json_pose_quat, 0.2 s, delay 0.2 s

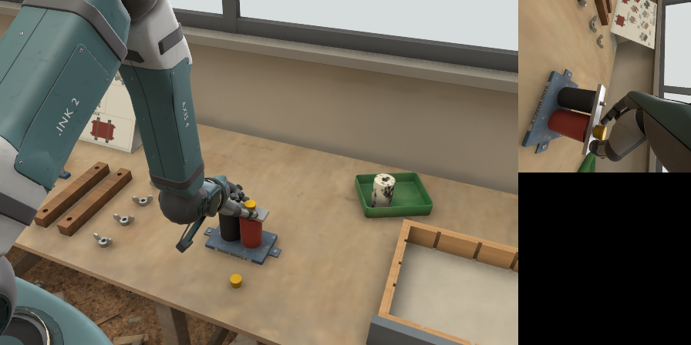R 582 -3 121, 53 -51 -68, 69 72 0, 20, tips 15 22 124, 15 72 126, 7 42 68. Camera -24 -341 737, 71 36 -61, 44 -90 -2
{"arm": {"position": [0.582, -0.003, 0.121], "rotation": [0.372, 0.339, 0.851, -0.150], "gripper": 0.020, "thumb": [0.015, 0.022, 0.124], "index": [0.015, 0.072, 0.126], "middle": [0.007, 0.042, 0.068]}}

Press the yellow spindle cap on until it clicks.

{"arm": {"position": [0.568, -0.013, 0.148], "rotation": [0.371, 0.348, 0.847, -0.153], "middle": [0.006, 0.043, 0.073]}}
